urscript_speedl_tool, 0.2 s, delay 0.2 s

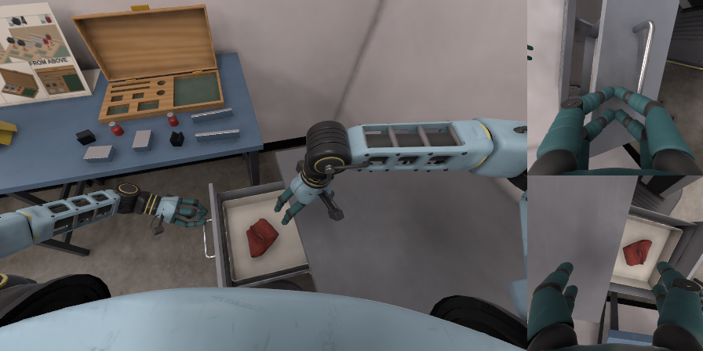R 102 481 211, -1 100 0, -89 -1 -45, 112, tips 19 -64 131, 19 64 131, -19 64 131, -19 -64 131. L -199 639 234, 87 49 -7, -49 83 -26, 0, tips 19 5 131, 19 -8 130, -19 -7 130, -19 7 131. Base. Head 3 58. Camera 788, 0 85 52, 100 0 0

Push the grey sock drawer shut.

speedl(in_tool([0.072, -0.132, -0.017, 0.00, 0.01, 0.05]), a=5) # right
rq_move(0) # right
set_thumb([0.000, 0.000, 0.000]) # right
set_index([0.000, 0.000, 0.000]) # right
set_middle([0.000, 0.000, 0.000]) # right
set_ring([0.000, 0.000, 0.000]) # right
speedl(in_tool([-0.004, -0.008, 0.005, 0.00, 0.00, 0.00]), a=5) # left
rq_move(255) # left
set_thumb([0.000, 0.000, 0.000]) # left
set_index([0.000, 0.000, 0.000]) # left
set_middle([0.000, 0.000, 0.000]) # left
set_ring([0.000, 0.000, 0.000]) # left
set_base([0.000, 0.000, 0.00])
set_head([0.00, 0.00])
